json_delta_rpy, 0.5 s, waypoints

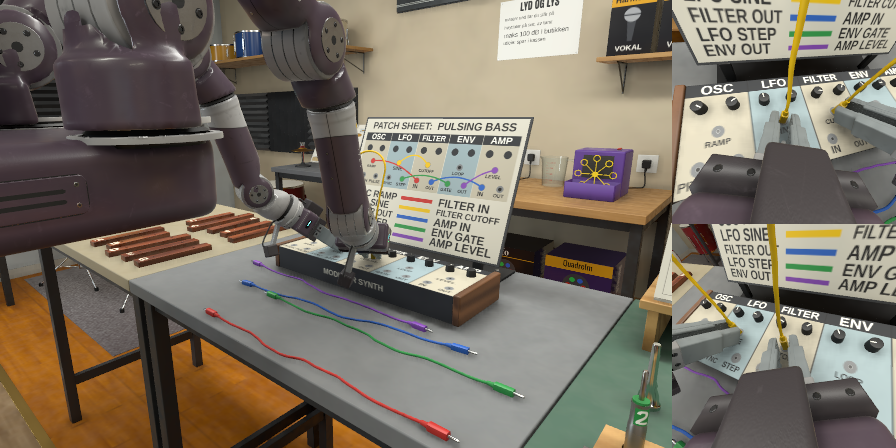R 577 -33 76, 75 40 -52, 46 -89 0, 16. L 576 67 74, 75 -27 -61, -34 -94 -1, 16. Base. Camera -130 -599 363, 71 67 -25, 68 -73 -2

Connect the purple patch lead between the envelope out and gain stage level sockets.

{"right": {"position": {"x": -70.8, "y": -53.9, "z": 32.8}, "rotation": {"roll": -7.7, "pitch": 5.6, "yaw": 4.2}}, "left": {"position": {"x": -70.2, "y": 49.7, "z": 33.8}, "rotation": {"roll": 7.3, "pitch": 6.0, "yaw": -5.8}}, "base": {"forward": -0.1, "left": -0.1, "turn_left": 0.0}}
